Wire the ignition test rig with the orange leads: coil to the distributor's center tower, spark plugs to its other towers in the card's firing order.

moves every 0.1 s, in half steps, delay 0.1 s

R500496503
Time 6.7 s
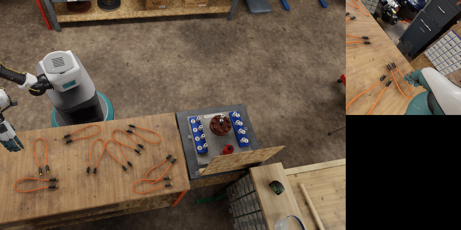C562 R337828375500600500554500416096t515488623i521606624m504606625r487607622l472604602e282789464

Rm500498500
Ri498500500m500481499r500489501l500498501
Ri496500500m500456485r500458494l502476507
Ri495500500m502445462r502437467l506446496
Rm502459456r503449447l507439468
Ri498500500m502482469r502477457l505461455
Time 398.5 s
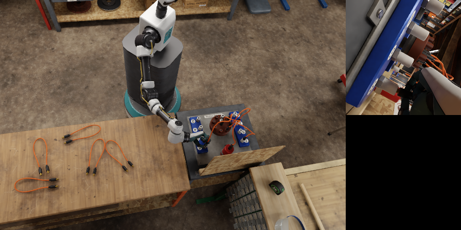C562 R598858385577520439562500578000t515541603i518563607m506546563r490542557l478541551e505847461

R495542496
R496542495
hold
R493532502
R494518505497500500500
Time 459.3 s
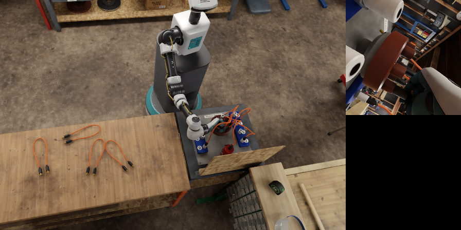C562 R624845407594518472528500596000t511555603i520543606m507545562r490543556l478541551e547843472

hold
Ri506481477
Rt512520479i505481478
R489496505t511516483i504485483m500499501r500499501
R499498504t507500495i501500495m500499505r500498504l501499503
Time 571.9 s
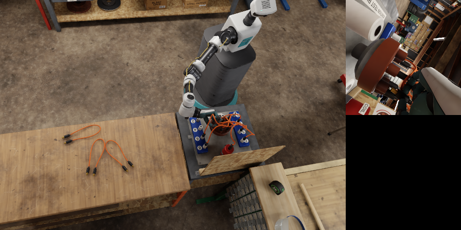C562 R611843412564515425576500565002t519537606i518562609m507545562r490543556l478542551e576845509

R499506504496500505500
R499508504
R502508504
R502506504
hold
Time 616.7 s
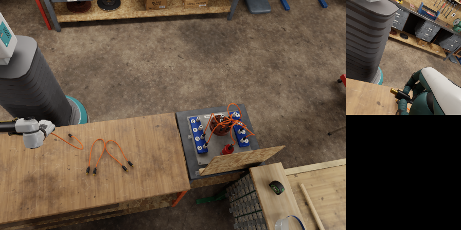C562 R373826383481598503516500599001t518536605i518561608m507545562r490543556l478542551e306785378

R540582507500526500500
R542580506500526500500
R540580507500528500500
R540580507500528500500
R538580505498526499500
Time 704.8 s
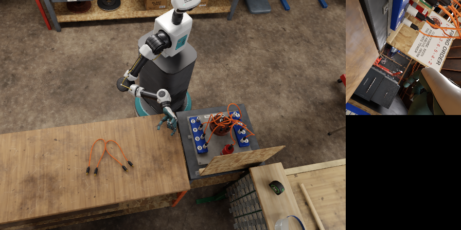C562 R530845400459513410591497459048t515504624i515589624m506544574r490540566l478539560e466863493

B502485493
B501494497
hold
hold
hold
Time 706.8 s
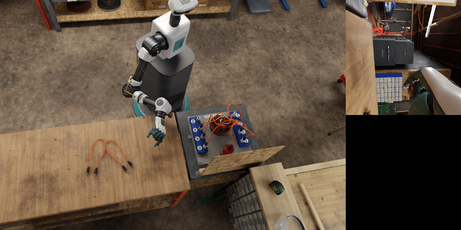C562 R512851387441552438548461421048t515504624i515589624m506544574r490540566l478539560e475870484

R468508476506536455500
R468508476507536456500
R468508476507536456500
R468508476507536456500
R465508477506536455500
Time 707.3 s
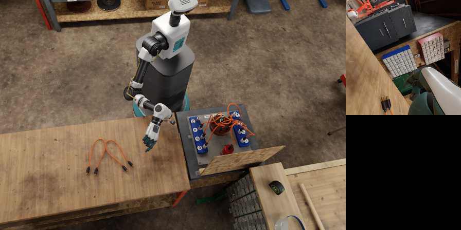C562 R504856381451578460503456410048t515504624i515589624m506544574r490540566l478539560e479866476

R465508477506534455500
R462510477506534455500
R464510478507534456500
R464510478507536456500
R465510477507536456500
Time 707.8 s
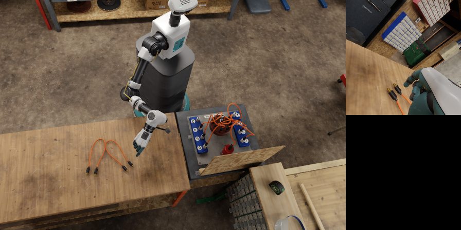C562 R495860375477595478459470414048t515504624i515589624m506544574r490540566l478539560e475856469

R464510478507534456500
R465510480506534458500
R467508484505530462500
R477508488502524470500
R486500495501514481500
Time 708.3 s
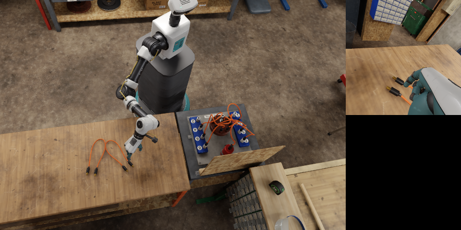C562 R487864369508599486429496430048t515504624i515589624m506544574r490540566l478539560e469847464

R496498499
R500496503500500500500
hold
hold
R497510498500498500500
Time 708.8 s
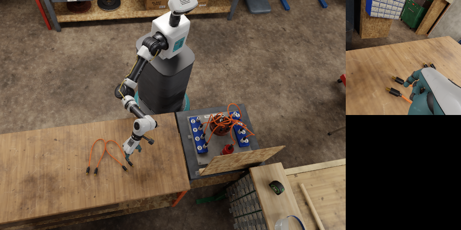C562 R487865369513598486426500433048t515504624i515589624m506544574r490540566l478539560e468844464

R493524490500496500500
R489538485499494502500
R490540483499494502500
R494538491
R497530498500498500500
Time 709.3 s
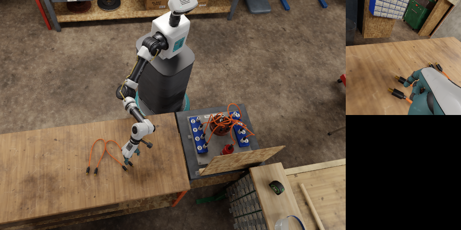C562 R485873365513598487429500430048t515504624i515589624m506544574r490540566l478539560e469847464

R496522499
R492514497
R485504489
R479498482
R483496485
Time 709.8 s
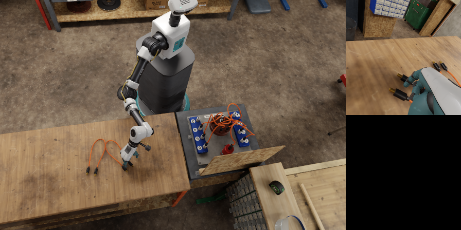C562 R482878363513598487429500429048t515504624i515589624m506544574r490540566l478539560e471849464

hold
hold
hold
hold
hold
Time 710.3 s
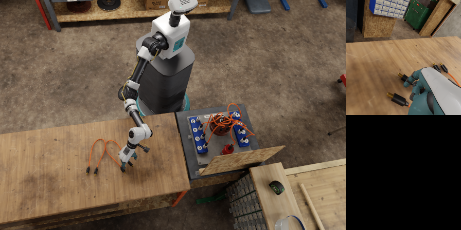C562 R481878361513598487429500429048t515504624i515589624m506544574r490540566l478539560e473848463

R499498502t500503496i500495492
R500502503t500505492
R500504503i500496493
R500506503t500505491i500496492
R500506503t501505491i501496492
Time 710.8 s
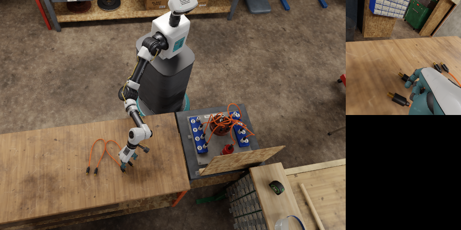C562 R481880361513598487429500429039t515509616i515583616m506544574r490540566l478539560e473849463

R500506503t501506492i501496493
R500504503t501505495i501496497
R500502503t501505498i501495499
R500500503t500504499
Rt500505499i500495500
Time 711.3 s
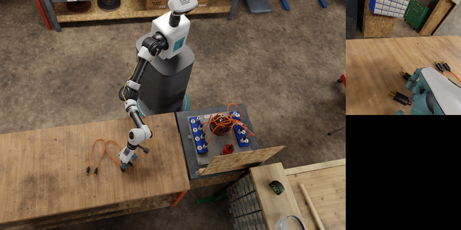C562 R481882361513598487429500429027t517518607i516575608m506544574r490540566l478539560e474850464

Rt500504500i500495500
R499496504t500503500i500495500
Ri501495500
Rt501502500i501495500
R500498503t501503500i501495500
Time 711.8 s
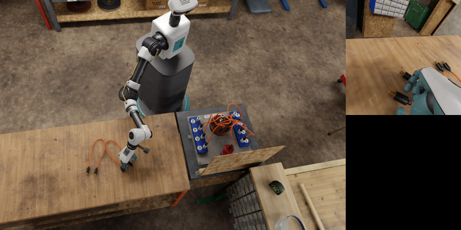C562 R481882361513598487429500429018t516523607i517568608m506544574r490540566l478539560e473850464

R500500503t500504500i500495500
Rt500504500i500495500
Rt500504500i500495500
Rt501504500i501495500
Rt501504500i501495500
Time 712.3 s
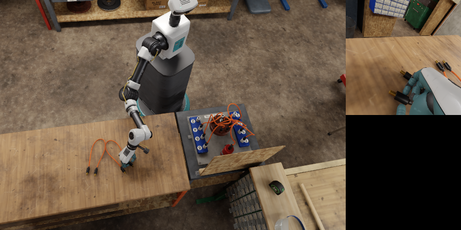C562 R481882361513598487429500429009t517528607i518561608m506544574r490540566l478539560e474850464

Rt500504500i500495500
Rt500504498i501494497
Rt502517490i504483488m500500497r500500498l501500498
Rt504528481i507475478r500500497
R500486503t504530479i507473476m500500497l501500497
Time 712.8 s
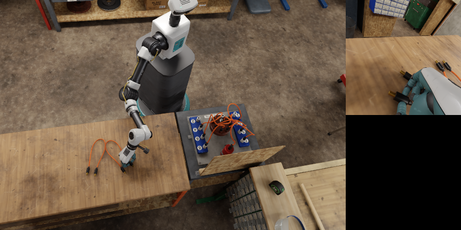C562 R481882361513598487429500429003t518532606i518557608m506544573r490540565l479539559e474850464

R500476503t504531479i508471475m500500497r500500497
R499466502501498506500t504530479m500500497r500500497l501500497
R496462502502498511500m500500497r500500497
R494462501506496522500i508469474m500500497r500500497l500500498
R490464500510496530500t503528479m500500497r500500497l500500498
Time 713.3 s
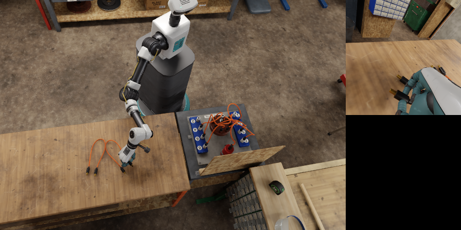C562 R479875361505599489431496428001t519535605i518559608m506544567r491540560l479539555e476849462

R490466500510496534500
R490466500510496537500m500500497r499501498l500501498
R490466500510494537500
R488464499511494535500
R487466501511496535500i508469473m500501499r500501499l500501499
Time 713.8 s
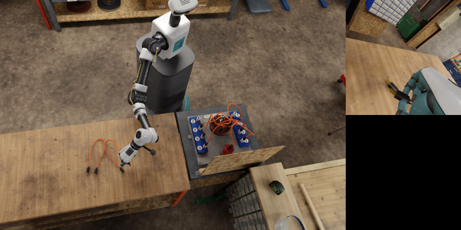C562 R476868360478597497437483424001t518535605i518559608m506544564r490541557l479540552e488849457

R488466499510496537500
R490466500510494537500
R490466500510492537500t503527480r500502499l500501499
R488464499511488535500
R486462499511486533500
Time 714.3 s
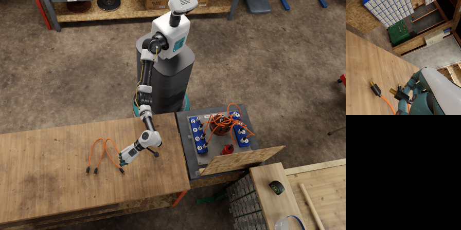C562 R472860359448585504448472419002t518535605i518560608m506545563r490542556l478542551e497847454

R484458498511484533500
R486458499511484533500
R486458499511484533500
R486458499512484531500
R486460499512482531500
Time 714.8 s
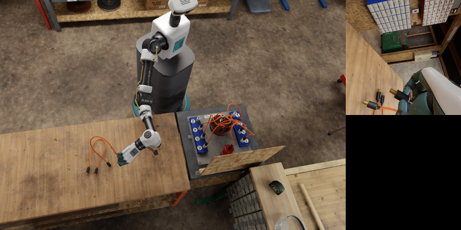C562 R467849358423564503471470409002t518535605i518560608m506545563r490543556l478542551e496847454

R486460499511482533500
R486458499511482533500
R486454499512484531500
R487448501516482529500
R488442499520482527500
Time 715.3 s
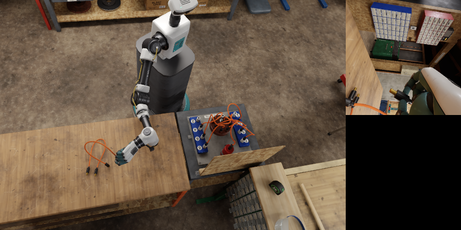C562 R463839357410543496492474404002t518535605i518560608m506545563r490543556l478542551e492847456

R487440501520482527500
R488438499518482526500
R487438501520482527500
R487436501520482524500
R492428501514486518500
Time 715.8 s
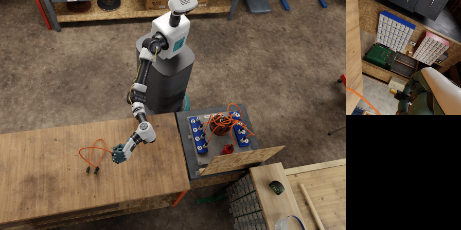C562 R459823355403522487512493401002t518535605i518560608m506545563r490543556l478542551e486845455

R496420502509490511500
R498422503
R499436504t503527481i508468472
R499460504
hold
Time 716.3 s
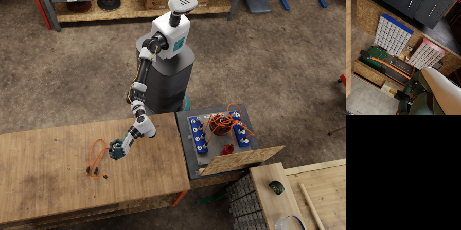C562 R458806355403516482518500402002t518535605i518560608m506545563r490543556l478542551e486838452

hold
hold
hold
hold
hold
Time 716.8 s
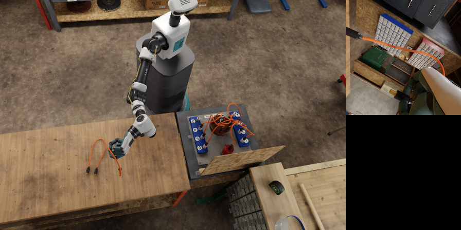C562 R458806355403516482518500402002t517535605i518560608m506545563r490543556l478542551e487838452

hold
hold
hold
hold
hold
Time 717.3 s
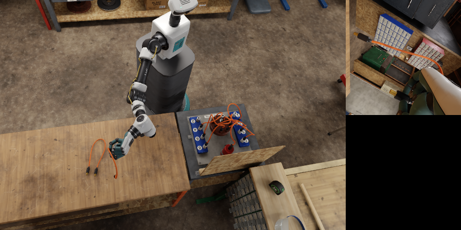C562 R458806355403516482518500402002t517535605i518560608m506545563r490543556l478542551e487838452

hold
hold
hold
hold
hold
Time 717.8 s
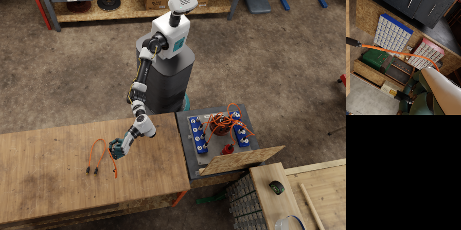C562 R458806355403516482518500402002t517535605i518560608m506545563r490543556l478542551e487838452

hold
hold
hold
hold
Ri508468471
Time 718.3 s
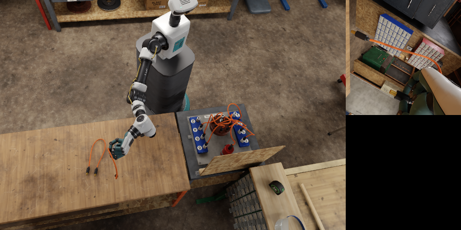C562 R458806355403516482518500402002t517535605i518560608m506545563r490543556l478542551e487838452

hold
hold
hold
hold
hold
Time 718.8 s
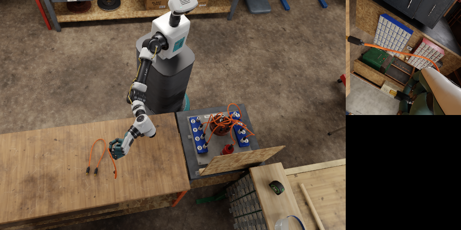C562 R458806355403516482518500402002t516535605i518560608m506545563r490543556l478542551e487838452

hold
hold
hold
hold
Rt505526482
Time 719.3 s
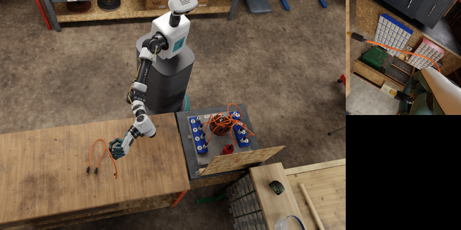C562 R458806355403516482518500402002t516536605i518560608m506545563r490543556l478542551e487838452

hold
hold
hold
hold
hold
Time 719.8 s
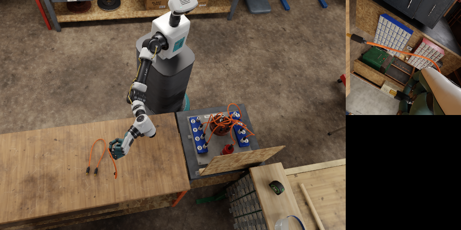C562 R458806355403516482518500402002t517535605i518560608m506545563r490543556l478542551e487838452

hold
hold
hold
hold
hold
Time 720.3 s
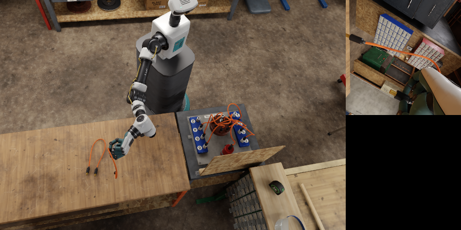C562 R458806355403516482518500402002t517535605i518560608m506545563r490543556l478542551e487838452

hold
hold
hold
hold
hold
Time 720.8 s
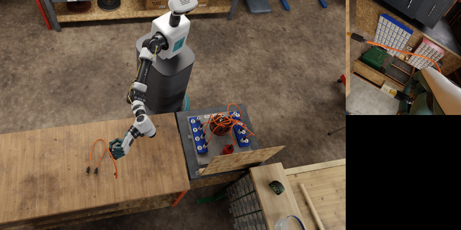C562 R458806355403516482518500402002t517535605i518560608m506545563r490543556l478542551e487838452

hold
hold
hold
hold
Rt505526483i508468470
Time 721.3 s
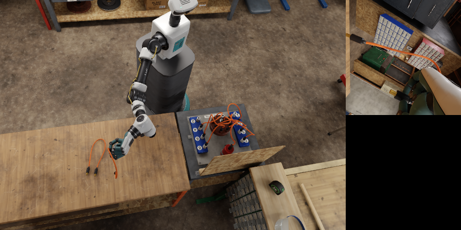C562 R458806355403516482518500402002t517535605i518560608m506545563r490543556l478542551e487838452

hold
hold
hold
hold
hold
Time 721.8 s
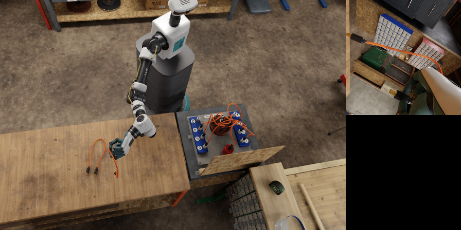C562 R458806355403516482518500402002t518535606i518560608m506545563r490543556l478542551e487838452

hold
hold
hold
hold
hold
